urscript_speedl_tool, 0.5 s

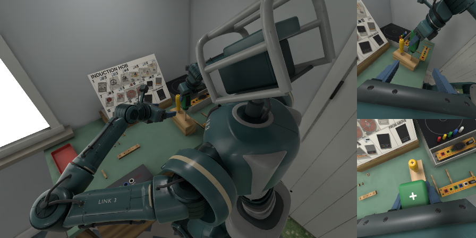R 20 523 751, -24 89 39, 86 1 50, 42. L -74 464 581, 51 50 70, 81 0 -59, 86. Base. Camera 1488, -2 67 75, 100 3 0

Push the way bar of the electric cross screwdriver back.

speedl(in_tool([-0.043, 0.002, 0.084, 0.00, 0.00, 0.00]), a=5) # right
rq_move(181) # right
speedl(in_tool([0.000, 0.000, 0.000, 0.00, 0.00, 0.00]), a=5) # left
rq_move(55) # left
set_base([0.000, 0.000, 0.000])
